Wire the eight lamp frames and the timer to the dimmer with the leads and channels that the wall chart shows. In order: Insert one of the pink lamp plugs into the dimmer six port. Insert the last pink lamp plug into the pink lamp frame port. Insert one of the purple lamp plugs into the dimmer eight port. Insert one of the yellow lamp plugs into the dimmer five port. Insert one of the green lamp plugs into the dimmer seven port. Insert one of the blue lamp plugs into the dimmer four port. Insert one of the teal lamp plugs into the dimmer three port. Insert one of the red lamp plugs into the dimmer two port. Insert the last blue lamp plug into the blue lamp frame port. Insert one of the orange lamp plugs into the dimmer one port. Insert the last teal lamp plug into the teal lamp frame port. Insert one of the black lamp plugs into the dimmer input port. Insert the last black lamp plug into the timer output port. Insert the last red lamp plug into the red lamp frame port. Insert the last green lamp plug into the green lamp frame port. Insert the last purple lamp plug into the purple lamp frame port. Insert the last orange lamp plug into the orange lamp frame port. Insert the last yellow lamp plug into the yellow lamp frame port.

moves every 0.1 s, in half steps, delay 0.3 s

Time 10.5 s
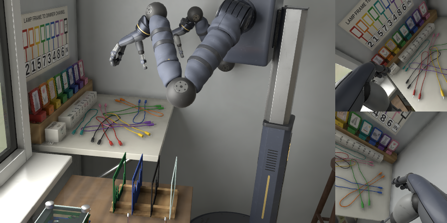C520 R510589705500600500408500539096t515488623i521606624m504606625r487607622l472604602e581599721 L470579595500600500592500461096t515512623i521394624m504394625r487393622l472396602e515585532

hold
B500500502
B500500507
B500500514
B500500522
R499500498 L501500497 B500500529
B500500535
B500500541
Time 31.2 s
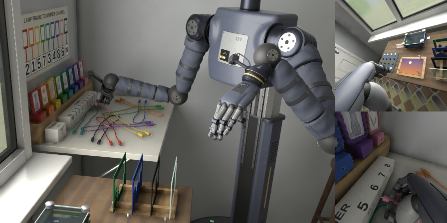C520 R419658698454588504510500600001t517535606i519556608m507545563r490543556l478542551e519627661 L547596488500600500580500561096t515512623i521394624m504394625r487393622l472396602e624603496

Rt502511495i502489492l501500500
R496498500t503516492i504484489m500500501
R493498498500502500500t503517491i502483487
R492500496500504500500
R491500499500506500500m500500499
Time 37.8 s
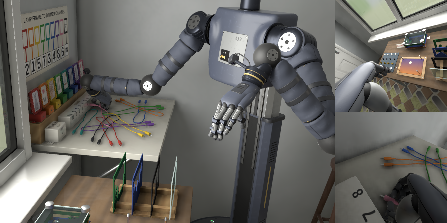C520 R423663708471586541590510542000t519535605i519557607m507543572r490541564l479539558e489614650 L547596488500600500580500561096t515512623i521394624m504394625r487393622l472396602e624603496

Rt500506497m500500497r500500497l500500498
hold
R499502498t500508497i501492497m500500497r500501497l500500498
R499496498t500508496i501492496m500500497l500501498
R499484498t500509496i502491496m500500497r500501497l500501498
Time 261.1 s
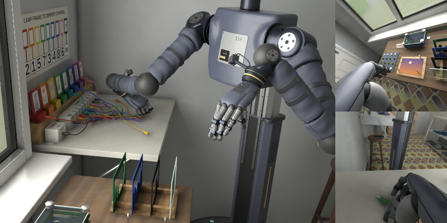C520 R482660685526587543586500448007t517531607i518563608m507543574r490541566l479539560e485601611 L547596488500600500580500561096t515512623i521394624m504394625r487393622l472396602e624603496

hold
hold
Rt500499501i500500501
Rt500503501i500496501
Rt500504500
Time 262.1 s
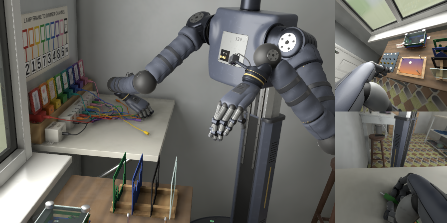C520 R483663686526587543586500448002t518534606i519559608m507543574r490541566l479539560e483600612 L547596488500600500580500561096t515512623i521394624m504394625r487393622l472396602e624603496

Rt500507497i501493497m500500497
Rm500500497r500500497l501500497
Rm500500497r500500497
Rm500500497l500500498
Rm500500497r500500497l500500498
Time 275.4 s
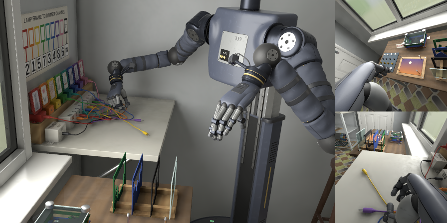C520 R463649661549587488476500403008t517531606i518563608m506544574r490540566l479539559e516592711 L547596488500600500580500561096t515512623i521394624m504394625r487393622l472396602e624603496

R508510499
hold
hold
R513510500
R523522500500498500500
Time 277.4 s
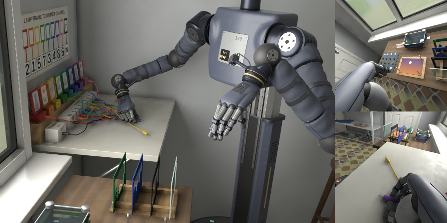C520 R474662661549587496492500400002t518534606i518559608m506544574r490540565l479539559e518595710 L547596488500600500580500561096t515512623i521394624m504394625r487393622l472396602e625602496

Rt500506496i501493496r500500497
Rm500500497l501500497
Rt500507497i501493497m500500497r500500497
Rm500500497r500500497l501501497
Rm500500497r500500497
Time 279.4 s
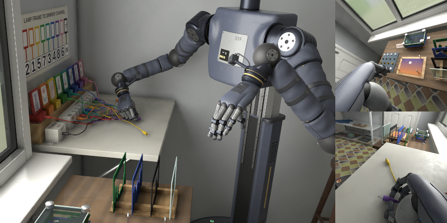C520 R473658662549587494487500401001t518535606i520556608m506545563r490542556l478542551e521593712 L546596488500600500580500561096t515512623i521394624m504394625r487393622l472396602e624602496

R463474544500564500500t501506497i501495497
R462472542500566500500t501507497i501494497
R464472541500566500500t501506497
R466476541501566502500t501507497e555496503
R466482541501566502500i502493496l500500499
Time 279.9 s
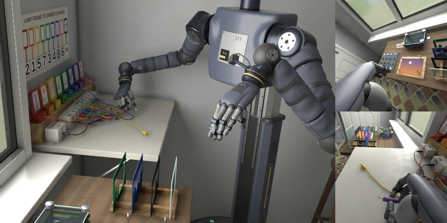C520 R464650671540587470439500421001t517535606i519556608m506545563r490543556l478542551e535592714 L547596488500600500580500561096t515512623i521394624m504394625r487393622l472396602e624602496

R465486539500566500500t501508496i502492495
R465488539500566500500t501509496i502491495e544522481
R467490538503566501500t501510495e540528476
R467492536503566501500
R467492536501564502500
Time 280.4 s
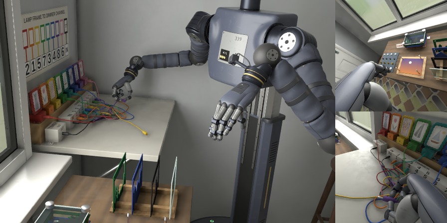C520 R453644682514587453404500472001t517535606i520556608m506545563r490543556l478542551e549594713 L547596488500600500580500561096t515512623i521394624m504394625r487393622l472396602e624603496

R465492537500566500500
R464490535500566500500
R464490535500566500500e492560450
R464490535502566499500
R463492533502568499500
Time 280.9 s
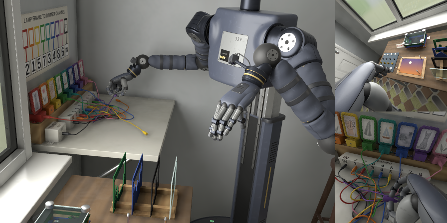C520 R443642692484587454405500533001t517535606i521556608m506545563r490543556l478542550e554600708 L547596488500600500580500561096t515512623i521394624m504394625r487393622l472396602e624603495

R463492533502568499500
R463492533500566500500
R463492533499566498500
R463494531501568497500e414530447
R461494532501566497500e408518454
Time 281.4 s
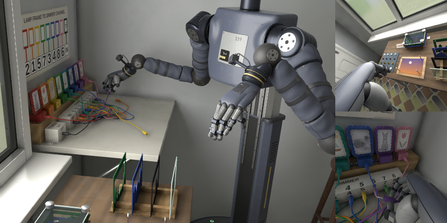C520 R432639702460587472442500582001t517535606i521556608m506545563r490543556l478542550e543617691 L547596488500600500580500561096t515512623i521394624m504394625r487393622l472396602e624603495

R458494531501562497500e403506457
R452498526501550497500e406496467
R448502522502536499500e417488478
R450508515500520500500t502507497i499494497e436484488
R456508508500508500500t502505498i499496498e451484495
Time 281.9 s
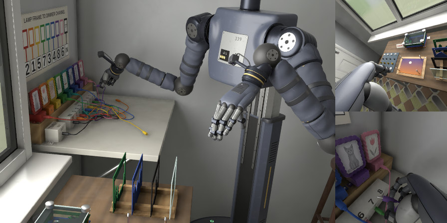C520 R421637712452588499498500600001t517535606i521556608m506545563r490543556l478542550e519621678 L547596488500600500580500561096t515512623i521394624m504394625r487393622l472396602e624603496

R470506505l501500501
R484502502i500496498
R492500501t500505498
hold
R500500500
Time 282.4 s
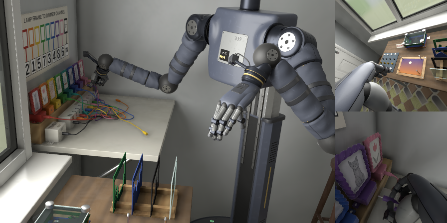C520 R410639715452588505511500599001t518535607i519556608m506545563r490543556l478542551e507618676 L547596488500600500580500561096t515512623i521394624m504394625r487393622l472396602e624603496

hold
hold
hold
hold
R496498500
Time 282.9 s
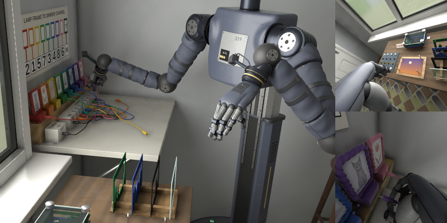C520 R409639715452588505511500599001t518535607i519556608m506545563r490543556l478542551e507618676 L547596488500600500580500561096t515512623i521394624m504394625r487393622l472396602e624603496

R492498501
R487498500
R485500501
R488500502
R492500501
hold
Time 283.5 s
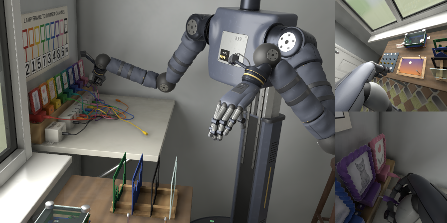C520 R407639715452588505511500599001t518535607i519556608m506545563r490543556l478542551e505617676 L547596488500600500580500561096t515512623i521394624m504394625r487393622l472396602e624603496

Rt500506497i501494497
Rt500507497
Rt500508496i502493496
Ri502492495
Rt501511494i502489493
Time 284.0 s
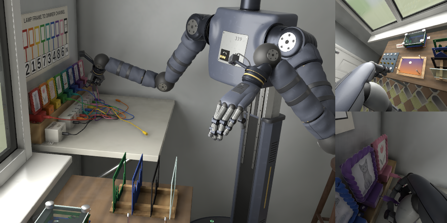C520 R406639715452588506511500599001t518535606i518556608m506545563r490543556l478542551e504616676 L547596488500600500580500561096t515512623i521394624m504394625r487393622l472396602e624603496

R496500500t502516491i503484490
R496500500499502498500t502517490i503483489
R496498500500504500500
R494500500500504500500i504483488
R491500499500504500500t502517490
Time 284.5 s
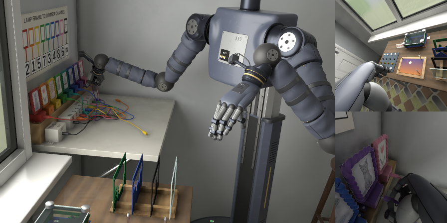C520 R406639715453588506512500599000t517535606i519556608m506545563r490543556l478542551e503616676 L547596488500600500580500561096t515512623i521394624m504394625r487393622l472396602e624603496

R489498500500504500500
R490500502500506500500
R490500502500506500500
R489498500502506499500
R487500500502506499500
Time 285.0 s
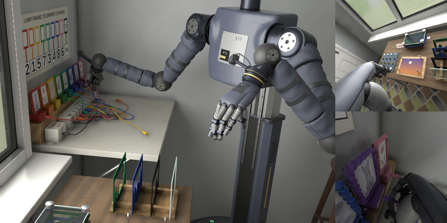C520 R404639715453588508517500599000t517536606i519556608m506545563r490543556l478542551e501615675 L547596488500600500580500561096t515512623i521394624m504394625r487393622l472396602e624603496

R483500500501506502500
R481500501501506502500
R479500501500504500500
R477500500
R478500500
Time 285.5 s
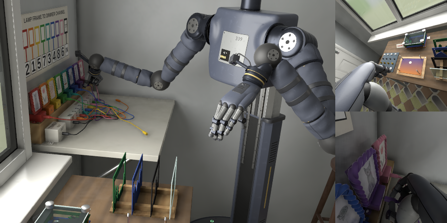C520 R403639715454588511523499597000t514536605i518556608m506545563r490543556l478542551e498614673 L547596488500600500580500560096t515512623i521394624m504394625r487393622l472396602e624603496

R480498499
hold
hold
hold
R485500499t504509496i502490495
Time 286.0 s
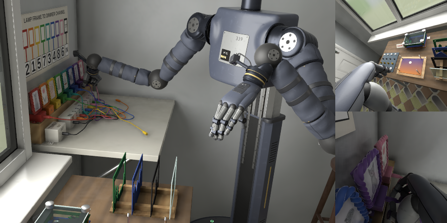C520 R402639715454588511524500597000t513537605i518557608m506545563r490543556l478542551e496613673 L547596488500600500580500560096t515512623i521394624m504394625r487393622l472396602e624603496

R487500500t501500500i500499500
R491500499500500500500t500498500i500501500
R499502498t500497500i500502499
R506504498t500495500i500503499
R508502499t500497500i500503500
R508500499t500499500
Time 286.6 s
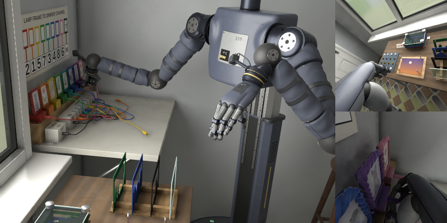C520 R401639715454588512524500597002t513535605i518559608m506545563r490543556l478542551e496613673 L547596488500600500580500561096t515512623i521394624m504394625r487393622l472396602e624603496

R505500502
R505496502t502499501i499502500m500499505r500498503l500499501 L498500501
R509490501t503499501m500500506r500499503l500498505
R519482499500502500500t504499501i500501499m500500506r500498506l500499504
R532476501500506500500m500500506r500499504l500499502 L502500499
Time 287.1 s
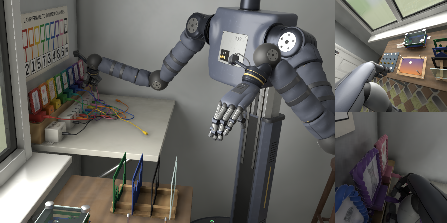C520 R402638715454588511523500597006t513532605i518563608m506545564r490543557l478541552e497614673 L547596488500600500580500561096t515512623i521394624m504394625r487393622l472396602e624603496

R556484507500516500500m500499505l500500502e530516506
R580498515501526502500m500500502r500500502e544522503
R596510524501534502500m500500502r500500502e552528496
R604518527501538502500i500499500r500500502l501500502e553528488
R604522527501540502500r500500502e553526487
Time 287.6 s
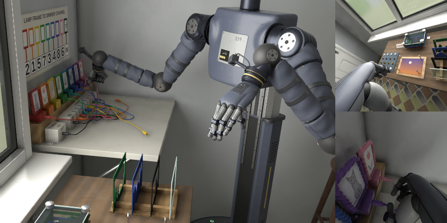C520 R415635717455588517534500594007t517531606i518564607m506544573r490541563l478540557e504617674 L547597488500600500580500561096t515512623i521394624m504394625r487393622l472396602e624603496

R599526525503538501500e551522487
R583538522502528499500r500499501l500500501
R562548517500520500500
R541556512500512500500l500499501
R526560507500506500500
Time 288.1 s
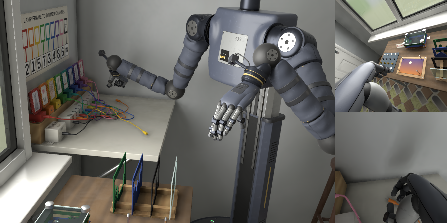C520 R441641725461587531562500578007t517531606i518563607m506544574r490541566l479540559e519624671 L547596488500600500580500561096t515512623i521394624m504394625r487393622l472396602e624603495

R517546504
R511528502502502499500
R506514500
hold
hold
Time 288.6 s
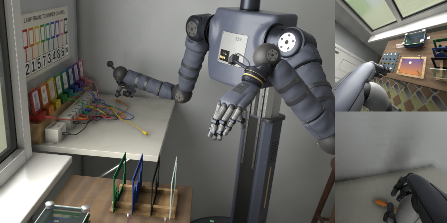C520 R449654727463587534567500574007t517531606i518563607m506544574r490540566l478539560e525627667 L547596488500600500580500561096t515512623i521394624m504394625r487393622l472396602e624603495

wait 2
R491510510
R483520517498502501500
R481528518e481492511
R482532515
R489528511
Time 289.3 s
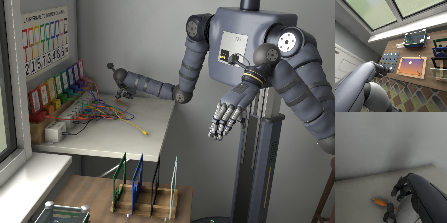C520 R448656728463587534568500574007t517531606i518563607m506544574r490540566l478539560e523626668 L547596488500600500580500561096t515512623i521394624m504394625r487393622l472396602e624603496

R495520504
R498510501 L502500499
R500504500t500499501
hold
hold
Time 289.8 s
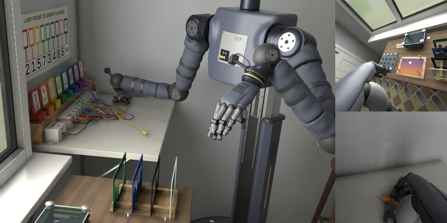C520 R444663731463587534568500573007t517532606i518563607m506544574r490540566l478539560e521625669 L547596488500600500580500561096t515512623i521394624m504394625r487393622l472396602e624603496

Rt500504501i500496501
hold
Rt500504500i500495500
Ri501495500
Rt500498499i500499499
Rt500501498i501497498m500500499r500501499l500500499
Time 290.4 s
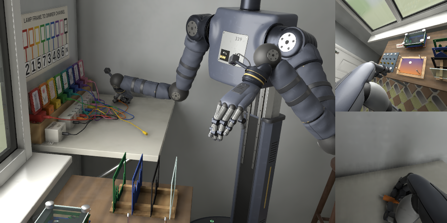C520 R444663731463587534568500573002t518534607i518560608m506544574r490540566l478539560e521625669 L547597488500600500580500561096t515512623i521394624m504394625r487393622l472396602e624603496

Rt500504497i501496497m500500497r500500497l501500497
Rt500506498i501495498
Rt500506498i500495498m500500497r500500497l501501497
Rm500500497r500500497l501501497
Ri501494498m500500497r500500497
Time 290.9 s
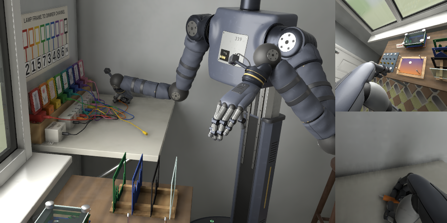C520 R444663731463587534568500573001t518535605i519557607m506544572r490540564l479539558e521625669 L547596488500600500580500561096t515512623i521394624m504394625r487393622l472396602e624603496

Rm500500497r500500497l500500498
hold
R500498500t501508497i501493497m500500497r500501497l500500498
R500488500t501508496m500500497l500501498
R496470491t501508497m500500497
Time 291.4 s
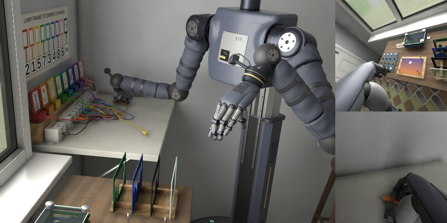C520 R444663731463587534568500573000t518535605i519557607m507544568r491540560l479540554e520625669 L547596488500600500580500561096t515512623i521394624m504394625r487393622l472396602e624603496

R493452475500496500500t500504498i501495498m500501497r499501499l500501499
R485442450498492501500t500503499i500496499l500501499
R479438427498488501500m500501500r499502499e496504482
R471438411498486501500t501505498i501495497e490502480
R469440405498486501500t501506497i501494496
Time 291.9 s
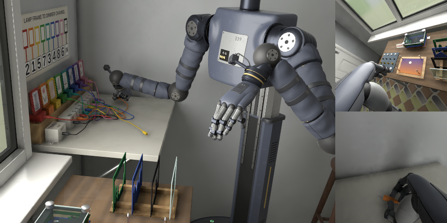C520 R443655727463587533567500575000t518535606i518557608m507545563r490541557l479541551e520626667 L547596489500600500580500561096t515512623i521394624m504394625r487393622l472396602e624603496

R468444403498484501500t501507497i501493496
R468450403498484501500t501508496m500500499e475502456
R469464401496484501500t501509496i502492496
R468480397496482501500i502492495
R465494396498482501500t501509496i502491495
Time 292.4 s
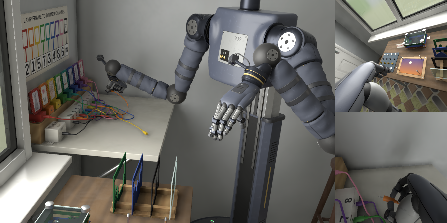C520 R435639702458587526556502583001t518535606i518557608m507545563r490543556l478542551e515626659 L547596488500600500580500561096t515512623i521394624m504394625r487393622l472396602e624603496

R464500394498482501500t501506497i501493496
R466502393496482501500t501504499i500496498e482496458
R466502393496482501500t501504498e481494460
R466502393496482500500i500495498m500500501
R464502394496482500500i500496498
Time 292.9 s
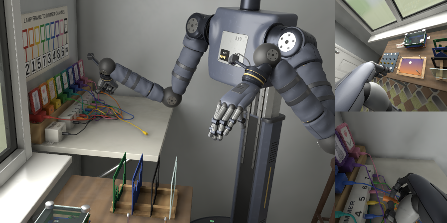C520 R426635673454587517541505591001t518535606i519557608m507545562r490543556l478542551e511626646 L547596488500600500580500561096t515512623i521394624m504394625r487393622l472396602e624603496

R464502394496482501500
R466502393498482501500l500500501
R466502393497482499500
R464502394496482500500e475478456
R460504406496484501500
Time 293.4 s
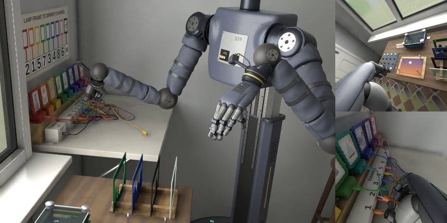C520 R417636643452587506526507596001t518535606i518557608m507545563r490543556l478542551e505623632 L547596488500600500580500561096t515512623i521394624m504394625r487393622l472396602e624603496

R454506430498488501500i501495497
R452510456498492501500t501506498i501494497l501500500
R449510485498496501500t501507497i501493496
R458508501t501508497l500500499
R474504505t501508496i502492495m500500499
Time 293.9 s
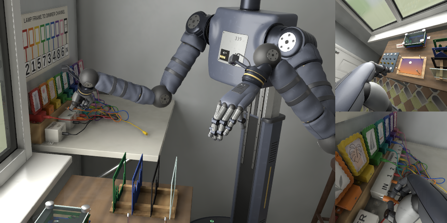C520 R406637619452588498513509599001t518535606i518557608m507545563r490543556l478542552e497615622 L547596488500600500580500561096t515512623i521394624m504394625r487393622l472396602e625603496

R490502502i502492496
Rt501504498i501495497
R500498500
Rm500500501
Ri501496498l501500501
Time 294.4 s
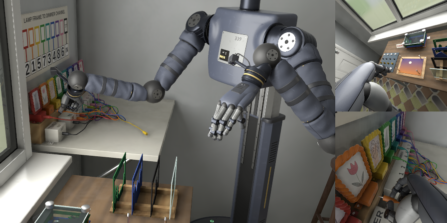C520 R398639618452588497512509599000t518536606i519557608m507545563r490543556l478542551e492612621 L547596488500600500580500561096t515512623i521394624m504394625r487393622l472396602e625603496

hold
hold
hold
hold
hold
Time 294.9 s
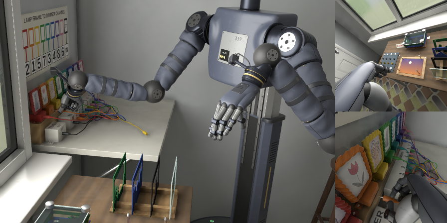C520 R398639618452587497512510599001t518535606i519557608m507545563r490543556l478542551e492612621 L547596488500600500580500561096t515512623i521394624m504394625r487393622l472396602e624603496

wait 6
R496500500500504500500
R489500500501506502500
R487500499501506502500
R487500500
R488500502
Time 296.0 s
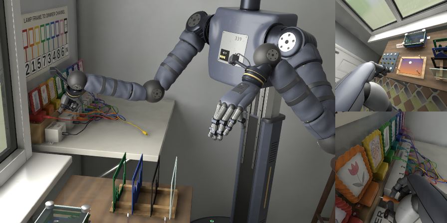C520 R397639618451587499514509599001t518535606i519557608m507545563r490543556l478542551e491611621 L547596488500600500580500561096t515512623i521394624m504394625r487393622l472396602e625603496

R491500504
hold
Rt501505498i500494497
Rt502506498
Rt502507497i501493496
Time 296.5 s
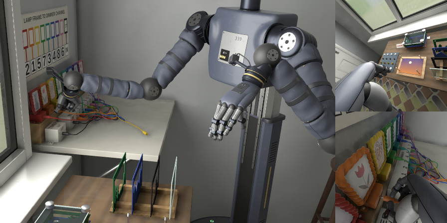C520 R395639618451587499515509598001t518535606i519557608m507545563r490543556l478542551e489609620 L547596488500600500580500561096t515512623i521394624m504394625r487393622l472396602e625603496

Rt502510496i502491495
R496500500500502500500t503515492i503486491
Rt503517490i504484489
R494498500500504500500t503517490
R493500503500504500500m500500499
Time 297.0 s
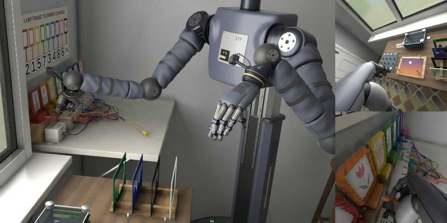C520 R395639618451587500516509598000t518536606i519557608m507545563r490543556l478542551e489609620 L547596488500600500580500561096t515512623i521394624m504394625r487393622l472396602e625603496

R491500504500504500500i504483489l500500499
R489498504500506500500
R491500504500506500500
R490498502498506501500
R488500502498506501500
